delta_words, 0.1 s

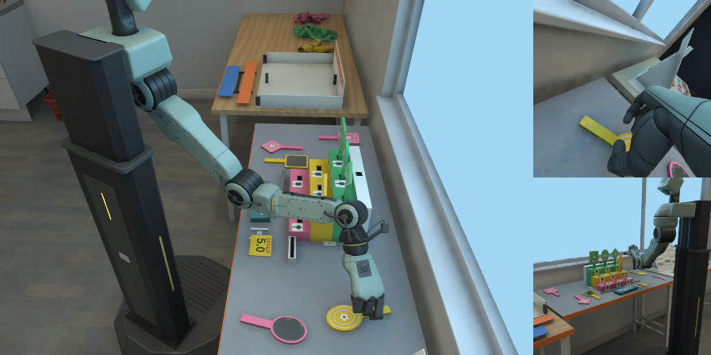R 260 950 625, 2 100 -3, 18 -3 -98, 21, tips 22 29 129, 23 84 130, 8 52 89, -13 48 79. Base. Camera 994, 0 63 78, 100 1 0

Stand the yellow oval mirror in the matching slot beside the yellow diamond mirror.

R right 2 down 14 near 2 tipnear 1t500500500i500500500m500500500r500500499 B500500500
